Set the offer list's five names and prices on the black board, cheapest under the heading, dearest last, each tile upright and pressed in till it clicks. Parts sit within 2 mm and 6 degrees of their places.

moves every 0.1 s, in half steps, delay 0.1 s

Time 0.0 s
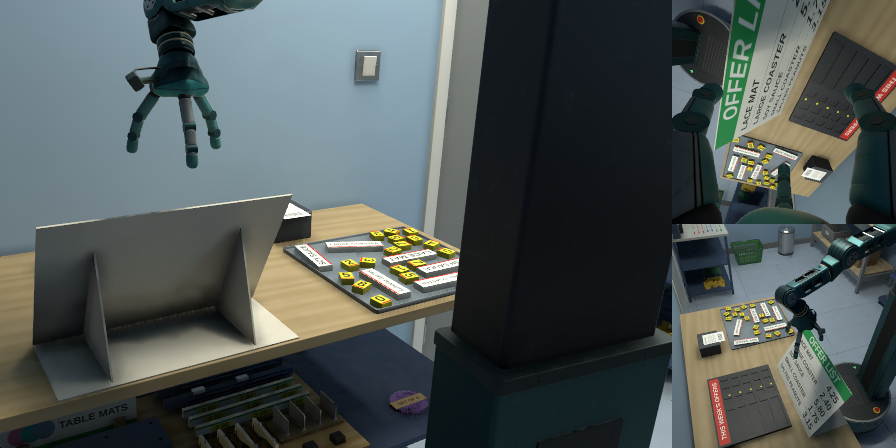C519 R439566533500600500458500591148t500416653i573542653m427542653e479487508

hold
R496500500502506501500t500506500i495497500m505497500
R489500500503514499500t500512500i490494500m510494500
R479502498504526500500t500511500i490494500m510494500
R469504497506538500500t500509500i491495500m509495500
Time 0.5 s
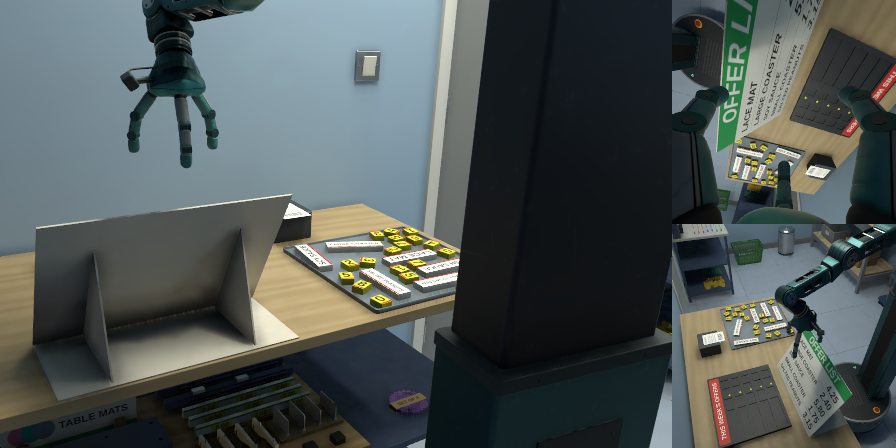C519 R437566533500600502468498595130t500427653i563537653m437537653e479489507

R465502497508542501500t500506500i491495500m509495500e501548485
R470500495506538500500t500505500i491495500m509495500e507574481
R477500493506534500500t500505500i491495500m509495500e506564483
R479498494506534500500t500507500i491495500m509495500e504542484
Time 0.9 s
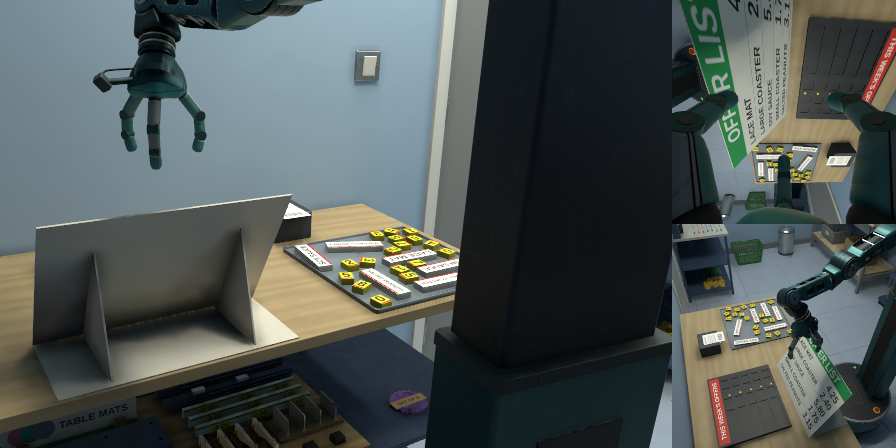C519 R430567532502600507497493600109t500434653i553531653m447531653e479501504

R479496494509536504500t500508500i490494500m510494500e505550481
R481492488511542504500t500508500i490494500m510494500
R485488484510546506500t500508500i490494500m510494500
R491482477512548509500t500508500i490494500m510494500
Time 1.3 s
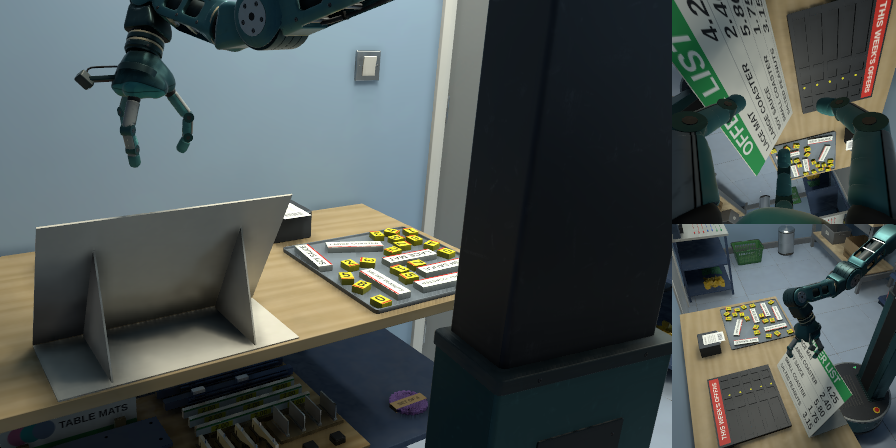C519 R426565530503599514528486595084t500444653i541524653m459524653e481513499

R503476471514548509500t500508500i489494500m511494500
R511470466515548512500t500509500i489494500m511494500
R519464460518552515500t500512500i490494500m510494500
R524460454519556518500t500512500i495497500m505497500
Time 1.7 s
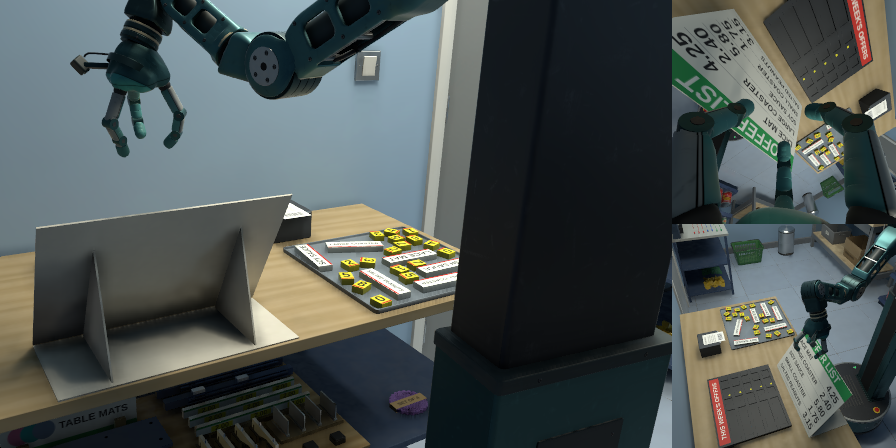C519 R428559523501597524562480576057t500456653i529517653m471517653e487529490

R531454448521560523500t500513499i497498499m503498499
R538448440526564527500t500505498i492496497m508496497
R543446437527566530500t500519493i474485487m526485487
R544448442525562529500t500504501i501500501m499500501
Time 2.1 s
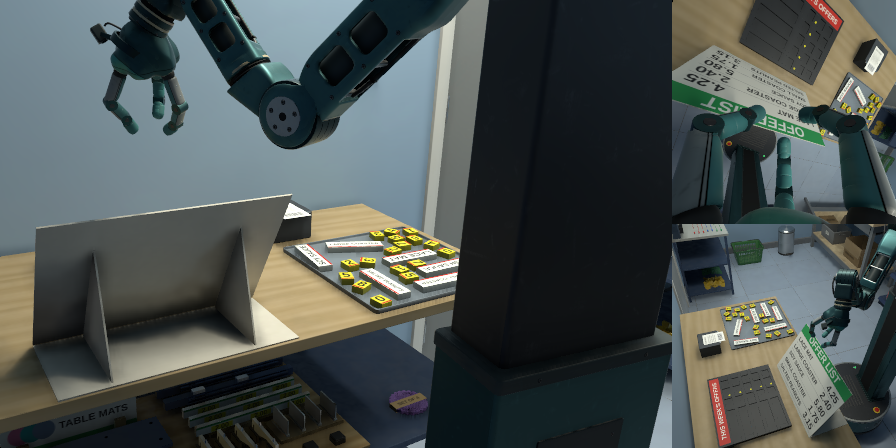C519 R435548511498591542592485536030t500470650i517510649m483510649e493542475

R538456450520552527500
R532466461517542522500
R525476473513532516500
R517482483508520512500i502501500m498501500
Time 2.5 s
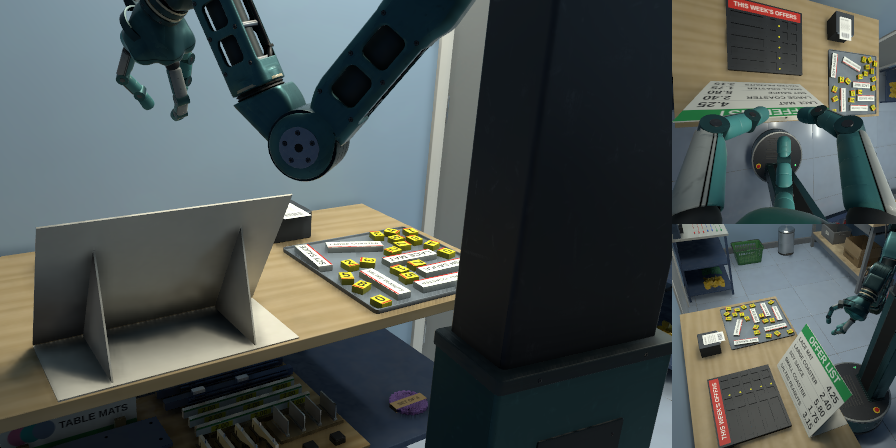C519 R443540502498584554600500503041t500471653i525514653m475514653e496547463

R511490489506512507500
hold
hold
hold
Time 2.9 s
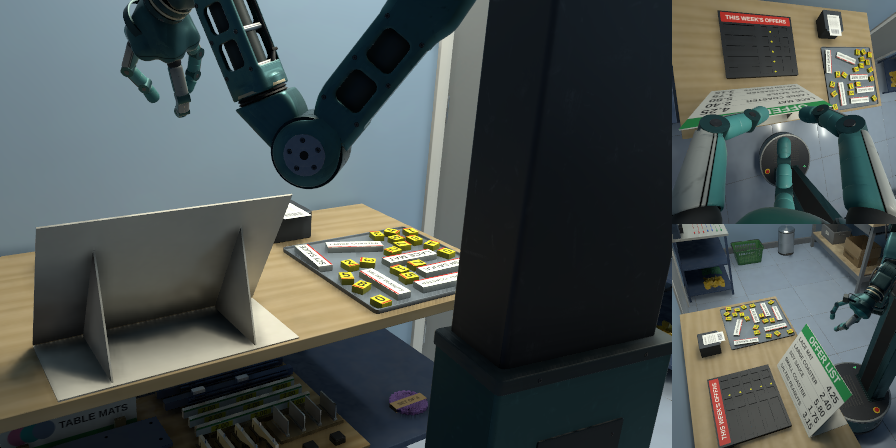C519 R444539501499583556600503498042t500470653i525515652m475515652e497548461

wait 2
R500506500e499506502
R500516500e500518500
R500530500e500530500
R500542500e502540501
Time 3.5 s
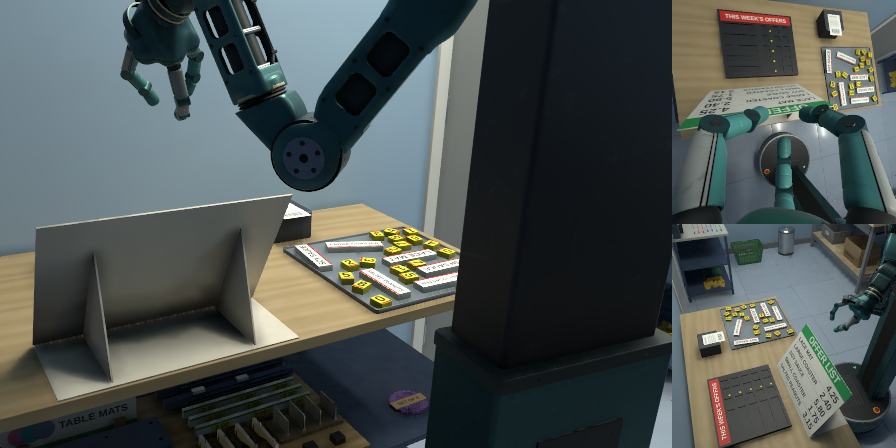C519 R444541501499583556600503498042t500470653i525515652m475515652e497551461

R500552500e507548498
R500550500e506546500
R500542500e502542501
R500538500e499540502
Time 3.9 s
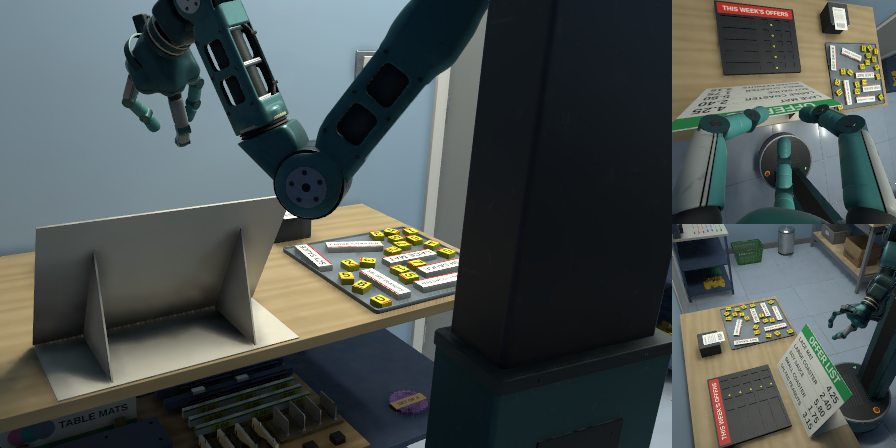C519 R444552501499583556600503498042t500470653i525515652m475515652e498561461

R500540500e500540500
R500540500e500540500
R502542501e500542500
R502540501e499542502
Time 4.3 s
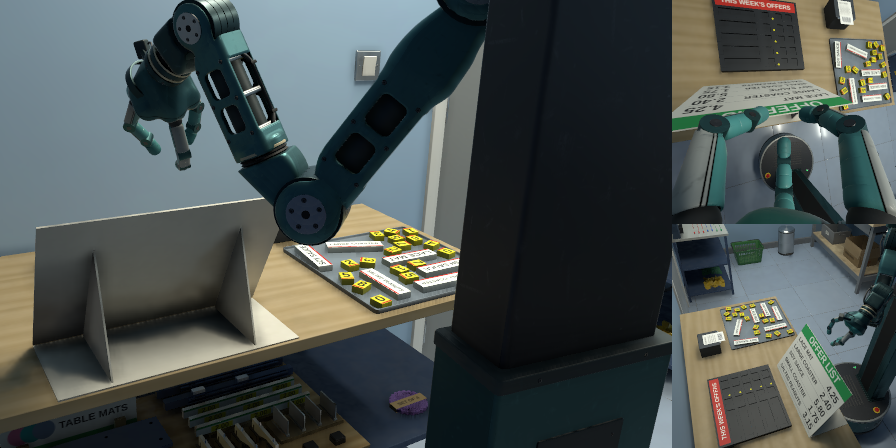C519 R444561501499583556600503498042t500470653i525515652m475515652e498570461

R500542500e500542500
R500538500e497540501
R500540500e500542500
R500540500e500540500
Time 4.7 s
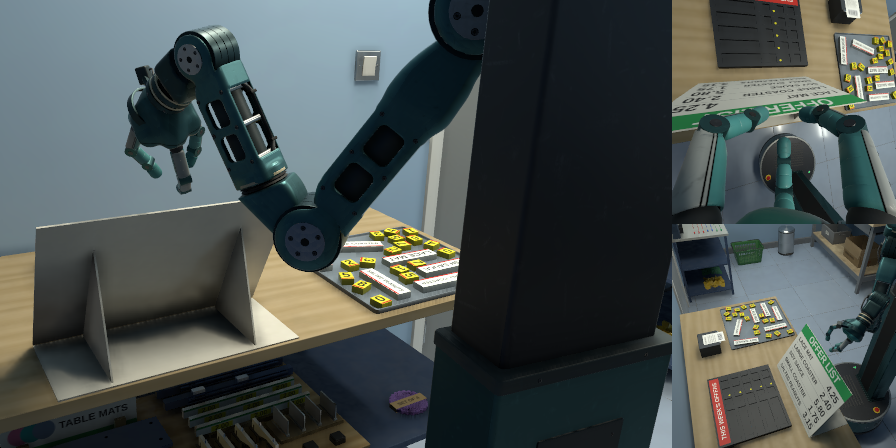C519 R444570501499583556600503498042t500470653i525515652m475515652e498579461

R500540500e500540500
R500532500e493536502
R500520500e490528503
R500508500
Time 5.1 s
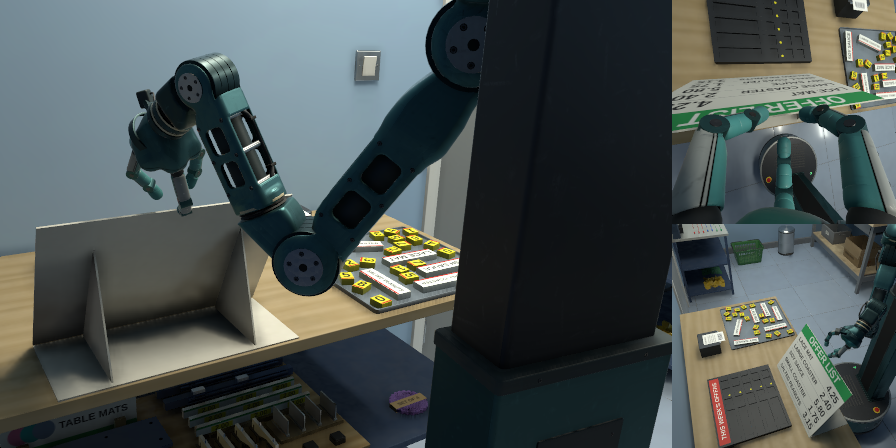C519 R444578501499583556600503498042t500470653i525515652m475515652e497587461

R500502500
hold
hold
hold
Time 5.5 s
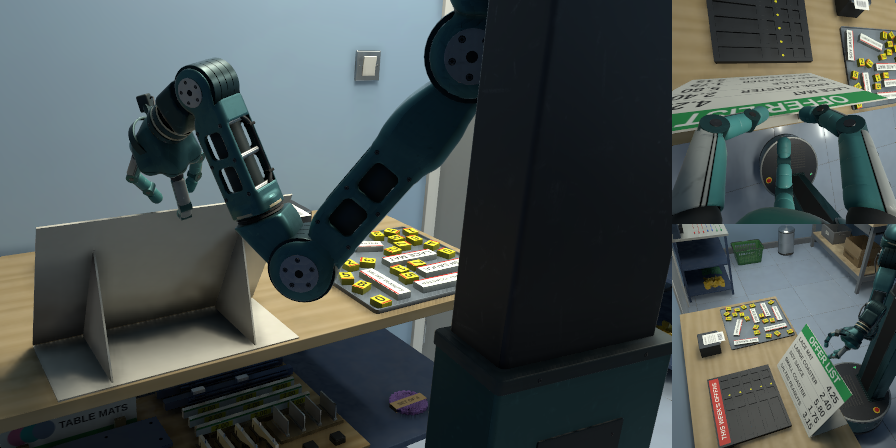C519 R444578501499583556600503498042t500470653i525515652m475515652e497587461

R499512508
R500526517
R499540525
R499546530
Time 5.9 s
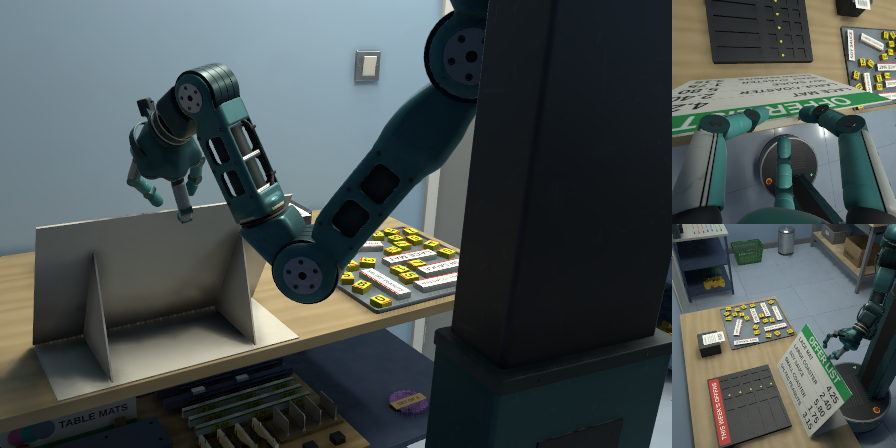C519 R444582503499583556600503498042t500470653i525515652m475515652e500589462

R501542526
R501532520
R500516511
hold
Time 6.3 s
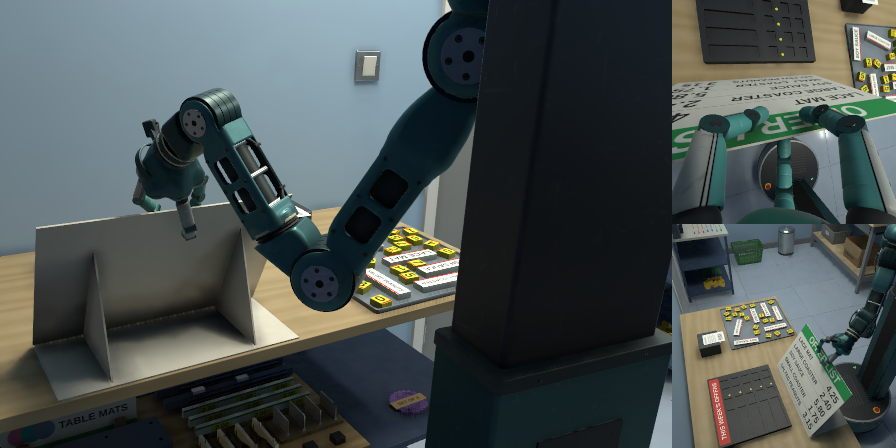C519 R444590509499583556600503498042t500470653i525515652m475515652e505591463

hold
Rt500504499i498499500m502499500
Rt500506499i496498500m504498500
Rt500506500i496498500
Rt500505500i496498500m504498500
